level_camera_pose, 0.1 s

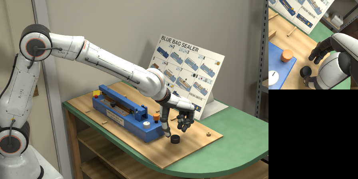R 114 895 1442, 0 100 0, 80 1 61, 50, tips 21 31 177, 34 102 178, 9 102 178, -14 57 94, -31 56 84. Base. Camera 960, -2 44 90, 100 5 0
R529724611500600500580501561050t500500500i500500500m500500500r500500500l500500500 B500500500

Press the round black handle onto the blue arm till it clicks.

R528728610499600500580501561050l501500500
